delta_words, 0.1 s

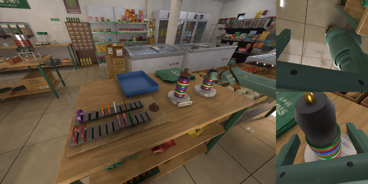R 539 285 616, 23 43 87, 97 0 -26, 87. L -456 191 64, 0 100 -1, 94 0 34, 110. Base. Head -20 34. Camera 420, 0 56 83, 100 0 0

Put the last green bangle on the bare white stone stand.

R left 11 up 10 near 37 tipnear 1 tipleft 1 L right 0 B500500500
